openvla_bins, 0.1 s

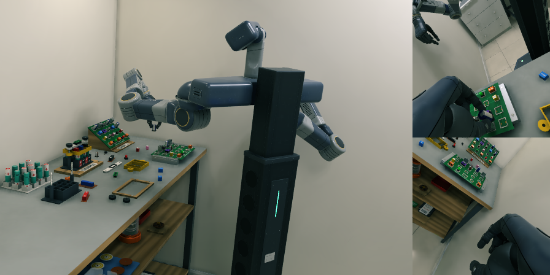R 296 -28 2080, -9 96 26, -93 -17 32, 11, tips 14 28 124, 15 66 125, 7 43 74, -10 40 66, -21 39 60. L -236 -54 2005, -9 96 25, -99 -12 10, 3, tips 15 -35 124, 15 -61 125, 7 -45 63, -10 -42 56, -22 -41 51. Base. Camera 650, 9 -96 -26

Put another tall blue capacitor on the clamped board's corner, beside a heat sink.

128 128 128 128 128 128 31 128 128 128 128 128 128 128 128 128 128 128 128 128 128 128 130 143 134 127 135 130 0 128 128 128 128 128 128 128 128 128 128 128 128 128 128 128 128 128 128
